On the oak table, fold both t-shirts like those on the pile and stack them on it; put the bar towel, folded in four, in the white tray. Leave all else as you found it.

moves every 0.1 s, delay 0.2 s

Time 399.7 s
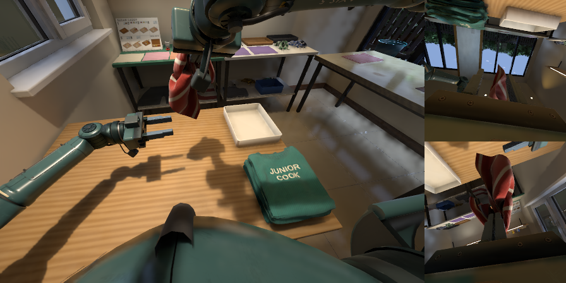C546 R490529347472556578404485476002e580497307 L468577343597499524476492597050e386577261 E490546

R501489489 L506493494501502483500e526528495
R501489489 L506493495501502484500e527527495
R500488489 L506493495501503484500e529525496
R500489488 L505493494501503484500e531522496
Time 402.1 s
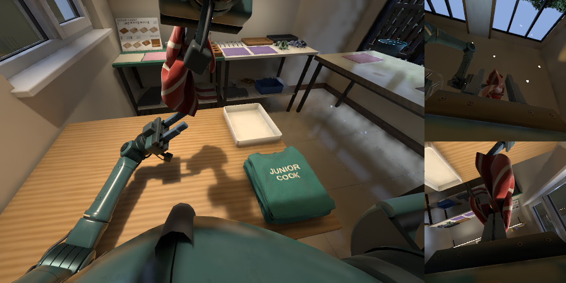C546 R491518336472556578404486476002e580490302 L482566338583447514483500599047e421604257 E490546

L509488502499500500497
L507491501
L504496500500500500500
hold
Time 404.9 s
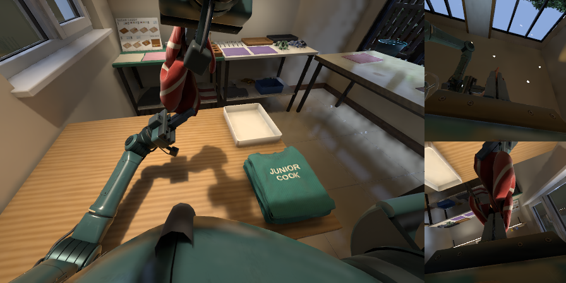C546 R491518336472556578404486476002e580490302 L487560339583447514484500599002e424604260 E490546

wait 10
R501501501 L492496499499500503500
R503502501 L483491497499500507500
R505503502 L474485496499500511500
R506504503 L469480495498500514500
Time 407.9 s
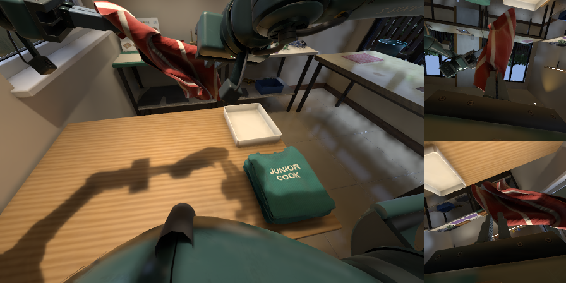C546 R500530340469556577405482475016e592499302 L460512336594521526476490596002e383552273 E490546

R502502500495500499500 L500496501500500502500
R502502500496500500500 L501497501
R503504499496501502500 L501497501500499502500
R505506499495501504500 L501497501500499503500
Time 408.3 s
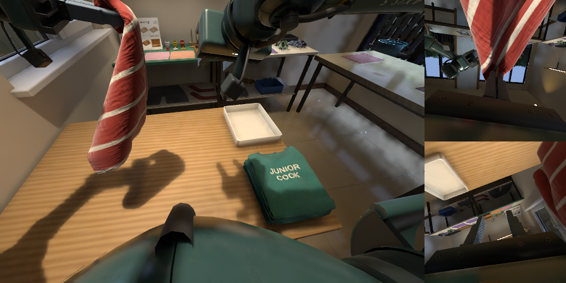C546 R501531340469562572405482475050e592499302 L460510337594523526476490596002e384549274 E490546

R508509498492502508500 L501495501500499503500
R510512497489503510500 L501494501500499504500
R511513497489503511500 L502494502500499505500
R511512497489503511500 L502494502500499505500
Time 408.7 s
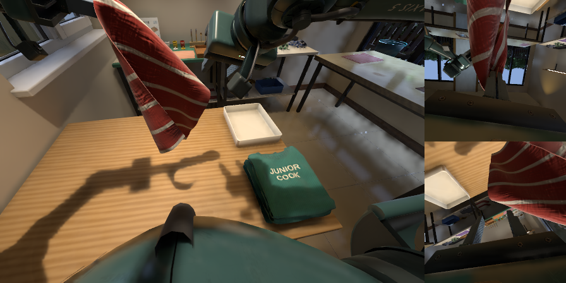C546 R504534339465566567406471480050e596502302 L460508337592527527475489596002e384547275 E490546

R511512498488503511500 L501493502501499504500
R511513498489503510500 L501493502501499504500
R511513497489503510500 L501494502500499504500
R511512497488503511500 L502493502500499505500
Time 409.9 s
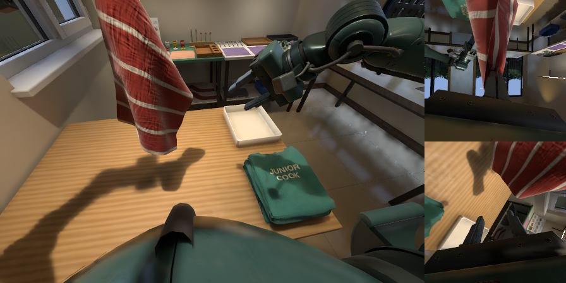C546 R517550335439570538431430518050e618524289 L462500340584544532473483595002e388532281 E490546

L500500500
R500500500500500500500
hold
hold
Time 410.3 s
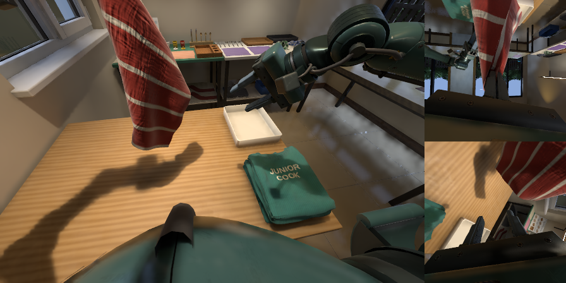C546 R517550335438569537432429519050e619525287 L462500340584545531474483595002e389531281 E490546

hold
hold
hold
hold
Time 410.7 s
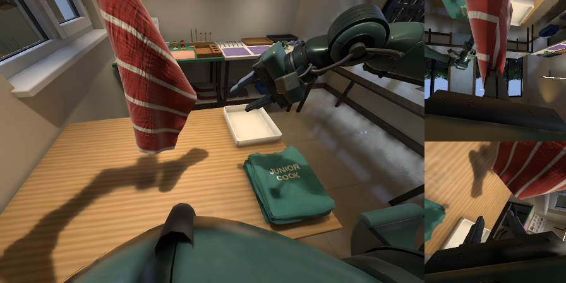C546 R517550335438569537432429519050e620525287 L462500340584545531474483595002e389532281 E490546

hold
hold
hold
hold
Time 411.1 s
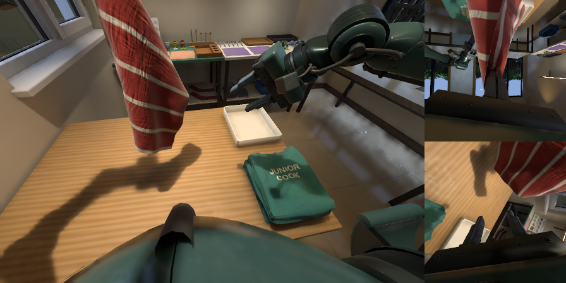C546 R517550335438569537432429519050e620525287 L462500340584545531474483595002e389532281 E490546

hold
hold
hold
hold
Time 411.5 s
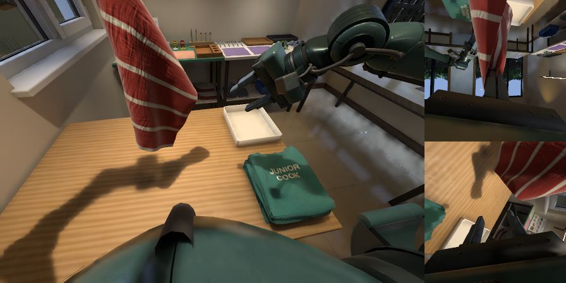C546 R517550335438569537432429519050e620525287 L462500340584545531474483595002e389532281 E490546

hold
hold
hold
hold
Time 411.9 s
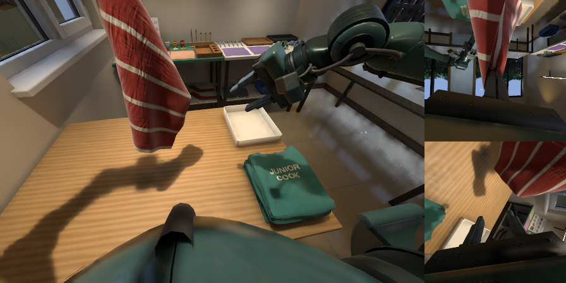C546 R517550335438569537432429519050e619525287 L462500340584545531474483595002e389532281 E490546

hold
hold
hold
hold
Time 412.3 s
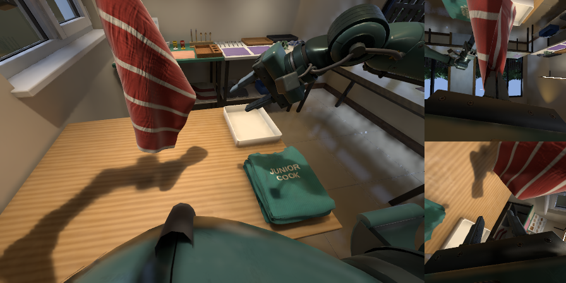C546 R517550335438569537432429519050e619525287 L462500340584545531474483595002e389532281 E490546

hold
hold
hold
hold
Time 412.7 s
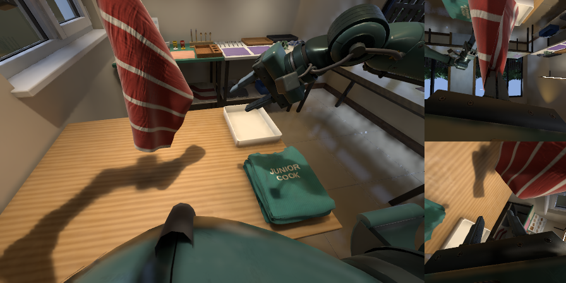C546 R517550335438569537432429519050e619525287 L462500340584545531474483595002e389532281 E490546

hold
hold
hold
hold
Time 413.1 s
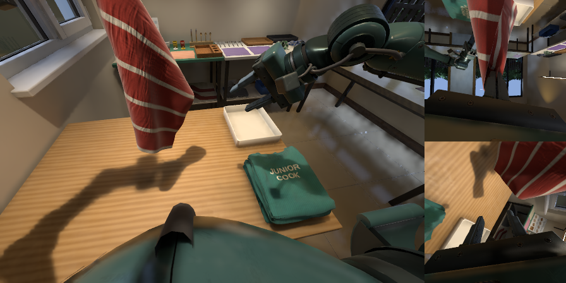C546 R517550335438569537432429519050e620525287 L462500340584545531474483595002e389532281 E490546

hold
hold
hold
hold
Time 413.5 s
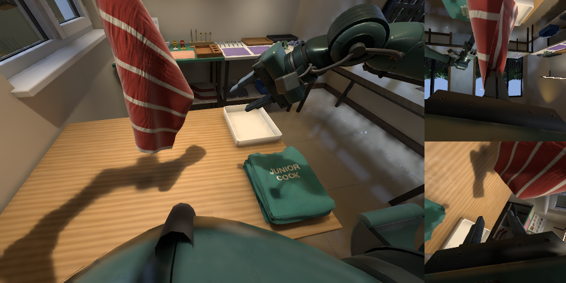C546 R517550335438569537432429519050e620525287 L462500340584545531474483595002e389532281 E490546

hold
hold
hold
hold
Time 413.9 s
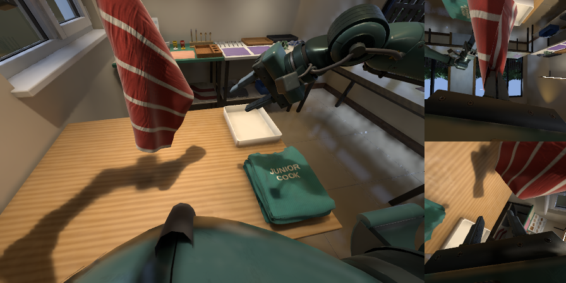C546 R517550335438569537432429519050e620525287 L462500340584545531474483595002e389532281 E490546

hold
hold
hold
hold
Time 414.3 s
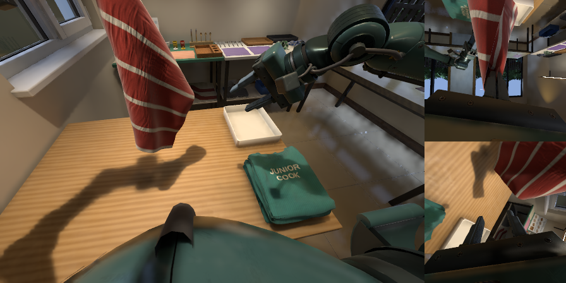C546 R517550335438569537432429519050e620525287 L462500340584545531474483595002e389532281 E490546

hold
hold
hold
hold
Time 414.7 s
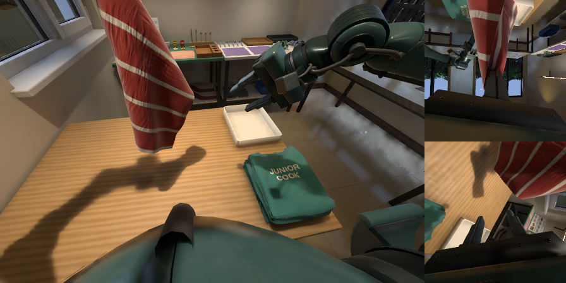C546 R517550335438569537432429519050e620525287 L462500340584545531474483595002e389532281 E490546

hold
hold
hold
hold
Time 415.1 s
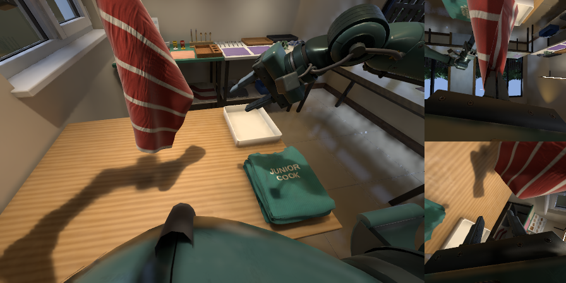C546 R517550335438569537432429519050e620525287 L462500340584545531474483595002e389532281 E490546

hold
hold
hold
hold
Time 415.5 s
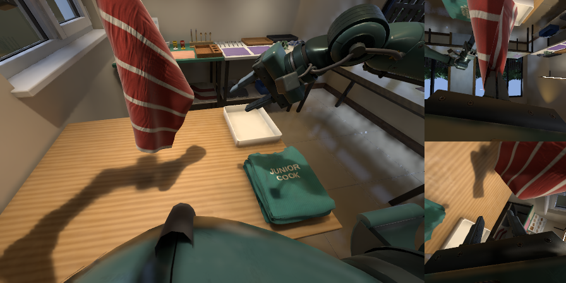C546 R517550335438569537432429519050e620525287 L462500340584545531474483595002e389532281 E490546

R500502500497501501500 L501502498500502501500
R500504499495502503500 L501505495501505502500
R500506498492502504500 L502507493501508502500
R501507498489503505500 L502509491501510503500
R501506498489504505500 L502510491502511504500
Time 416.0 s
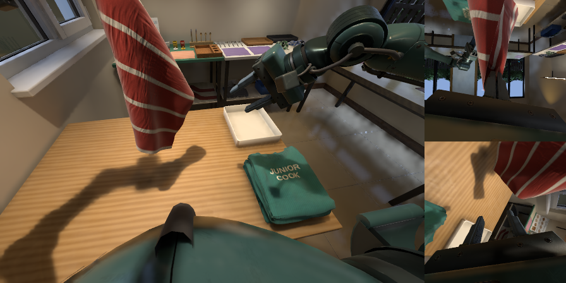C546 R517551335437569536434429523050e620525287 L462501339584546529477482596002e389532281 E490546

R501506498489504505500 L503510491502511504500e503500503
R500507498488504506500 L502510491502511504500e503499503
R500507498488503506500 L502510490502511504500
R500507498489503505500 L502510490501511503500
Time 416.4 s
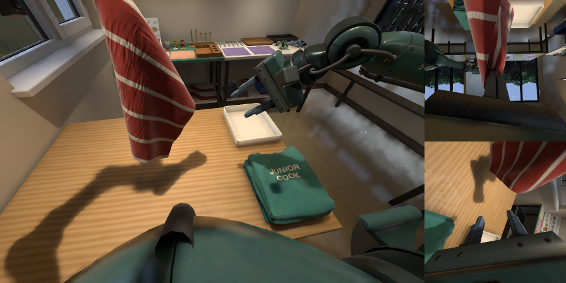C546 R518554334434570527441429538050e620527287 L463505335585550516494479598002e391533283 E490546

R500506498489504505500 L502509491501512503500
R501507497489504506500 L502510491502512504500
R501507498489504506500 L502510491502511504500
R501506498488504505500 L502510490501511504500
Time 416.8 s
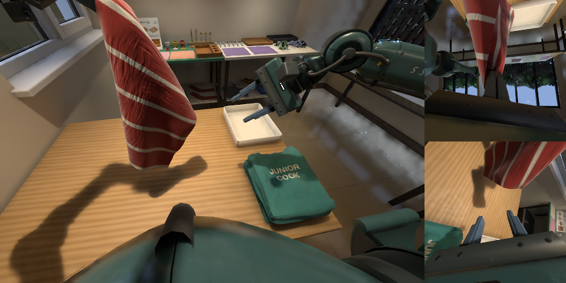C546 R518557333429568519449433554050e621529286 L464510331584554503512477597002e392534284 E490546

R500506498488503505500 L501510490501511504500
R500507498489503506500 L501510491502511504500
R500506498489504506500 L502510491502511504500
R500506498489504505500 L502510491502511504500
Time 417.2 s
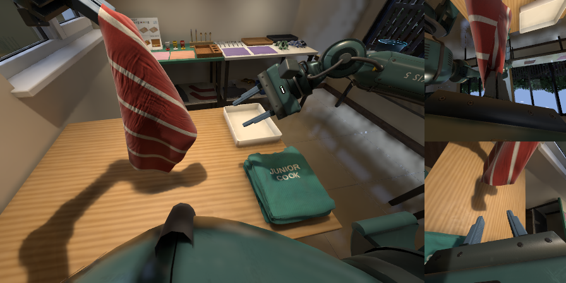C546 R518559332424565511458440568050e622531286 L465514326580559490529476593002e395535286 E490546

R500506498489504505500 L501510491502511503500
R501506498488504505500 L500510491501511503500e503499502
R501506499488503506500e501502498 L501510491501511504500e501494501
R501506499489503506500 L501509491502511504500e500492500
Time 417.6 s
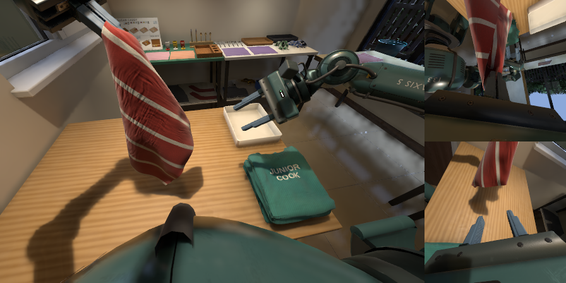C546 R518562331420559505467449580050e622533285 L466518322574564479545475585002e397536288 E490546

R500506498489504505500 L501509491502511504500e501495500
R500506498489504505500 L500510491502511504500e501496500
R500505499489504505500 L500510492501511503500e501495500
R500504499491503505500 L500507493501509503500e501496500
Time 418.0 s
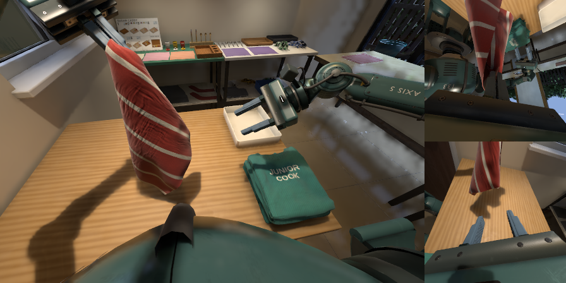C546 R518565331415553500476462589050e623535284 L466523318566568469561476576002e398534288 E490546

R500503499494502503500 L500505495501506502500e502500501
R501501500497501501500 Le502499502
R501501500
L500500500500501500500
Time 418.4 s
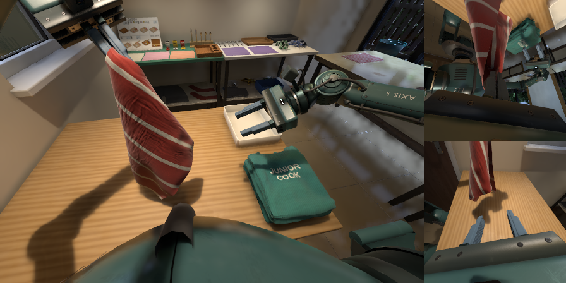C546 R518566330412547497482473595050e623536283 L466525315559571462571478567002e398532289 E490546

L500501500
hold
hold
hold
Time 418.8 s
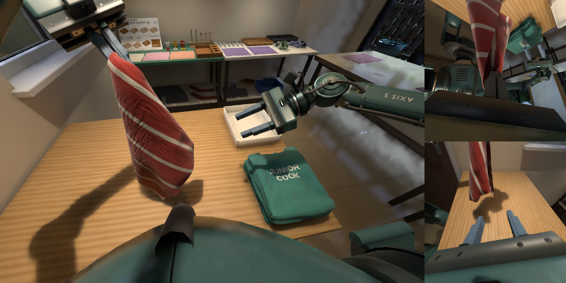C546 R518567330412546497483474595050e623536283 L466527315558571461572478566002e399532289 E490546

hold
hold
hold
hold
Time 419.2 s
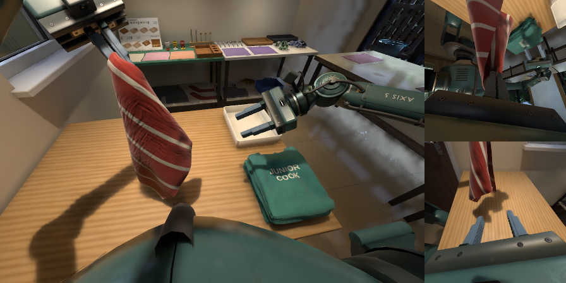C546 R518567330412547497483474595050e623536283 L466527315558571461572478566002e399532289 E490546

hold
hold
hold
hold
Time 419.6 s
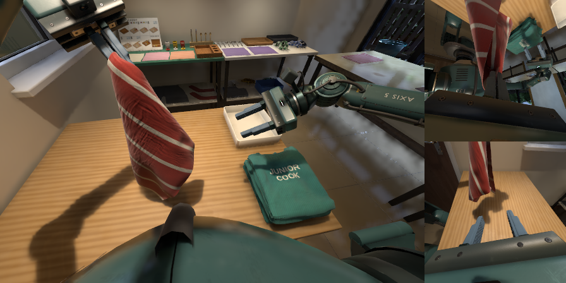C546 R518567330412547497483474595050e623536283 L466527315558571461572478566002e399532289 E490546

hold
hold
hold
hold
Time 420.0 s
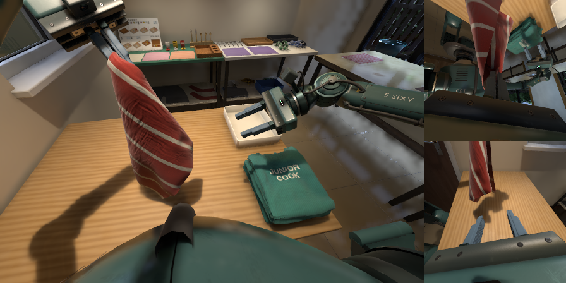C546 R518567330412547497483474595050e623536283 L466527315558571461572478566002e399532289 E490546

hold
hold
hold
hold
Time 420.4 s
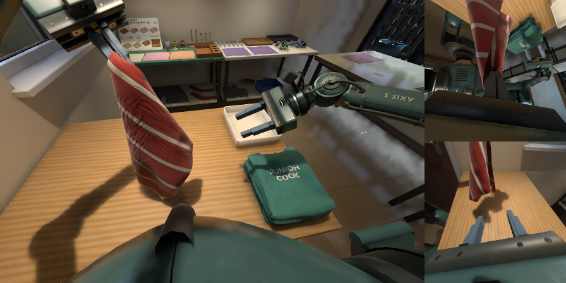C546 R518567330412547497483474595050e623536283 L466527315558571461572478566002e399532289 E490546

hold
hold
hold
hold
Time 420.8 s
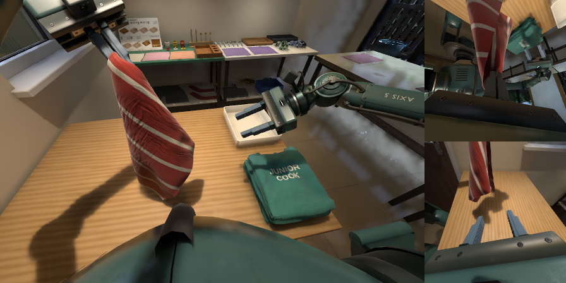C546 R518567330412547497483474595050e623536283 L466527315558571461572478566002e399532289 E490546

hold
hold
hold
L499500501502500503500
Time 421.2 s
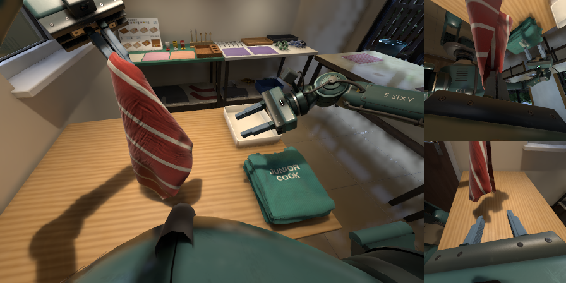C546 R518567330412547497483474595050e623536283 L466527315558571461572478566002e399532289 E490546

L497500502505501506500e500485499
L496499504508502510500e500477497
L495499505509502512500e501474496
L495499506510502513500e502473495
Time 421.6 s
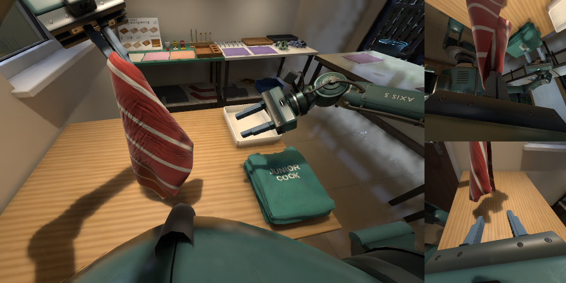C546 R518567330412547497483474595050e623536283 L465527316553577464574479564002e399530289 E490546

L494499507510502513500e503473494
L494498507510502514500e505472494
L494498506510502514500e505475494
L494498506511502513500e504475493
